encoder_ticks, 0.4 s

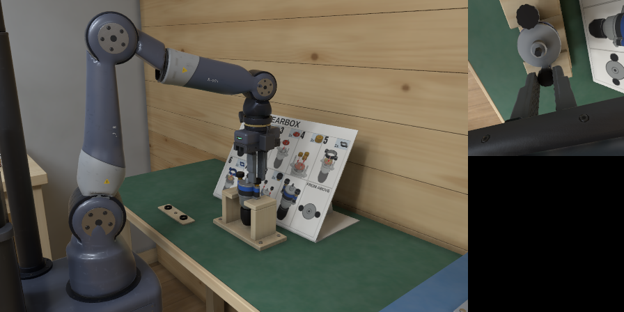R joints 16 14 89 0 77 72, 426 -102 163, 0 1 -100, 100 3 0, 19. Torso joints 378. Base. Camera -193 -830 492, 58 77 -28, 80 -60 -1
2228,2212,3061,2052,2922,2871,19,378,0,0,2048

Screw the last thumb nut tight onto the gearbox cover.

2228,2212,3062,2052,2917,3471,0,378,0,0,2048
